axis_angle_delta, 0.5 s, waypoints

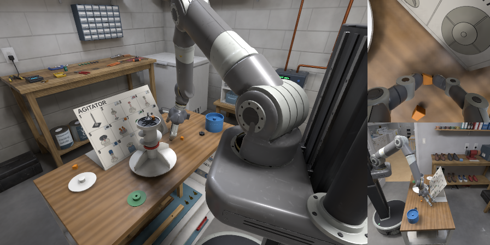R 486 -384 25, 27 8 -96, 39 -92 3, 14, tips 0 -22 175, 30 125 157, 0 16 178, -30 122 159. Base. Camera 104 422 605, 31 -81 -49, -94 -35 -1

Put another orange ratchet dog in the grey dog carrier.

position: 0.1 0.0 1.7; rotation: -0.24 0.01 -0.97 0.5; gripper: 0.0; thumb: 0.0 1.0 -0.3; index: 0.0 -0.8 0.7; middle: 0.0 -1.7 -0.7; ring: 0.0 -0.8 0.6
base: 0.0 0.0 0.0
